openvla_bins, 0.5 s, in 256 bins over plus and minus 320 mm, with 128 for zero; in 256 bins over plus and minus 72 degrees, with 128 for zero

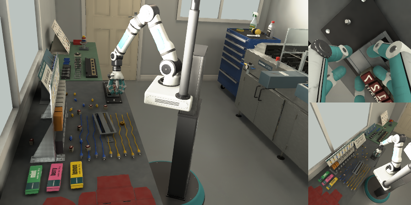R -267 -75 2082, -3 99 16, -20 -17 97, 48, tips 0 -32 146, 31 -10 146, 19 26 146, -19 26 147, -31 -10 146. Base. Camera 883, 8 -90 -42

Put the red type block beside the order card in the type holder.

128 127 127 128 128 128 101 128 127 128 129 128 128 130 129 128 126 129 128 127 128 128 128 128 128
